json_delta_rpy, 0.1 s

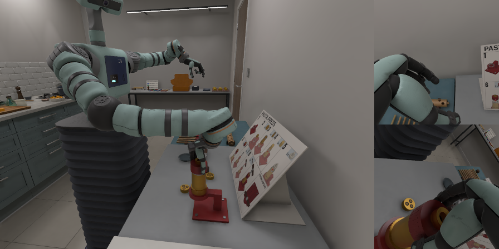R 473 -302 181, -1 1 -100, -47 88 2, 61, tips 13 2 104, 18 76 106, 4 76 105. L 438 201 441, 24 -43 -87, -87 -50 0, 34, tips 13 -7 105, 13 -71 105, 5 -36 62. Base. Camera 509 -828 499, -12 94 -32, 99 13 -2

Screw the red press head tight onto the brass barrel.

{"right": {"position": {"x": 0.4, "y": 0.3, "z": 0.2}, "rotation": {"roll": 0.3, "pitch": 0.0, "yaw": 1.5}}}
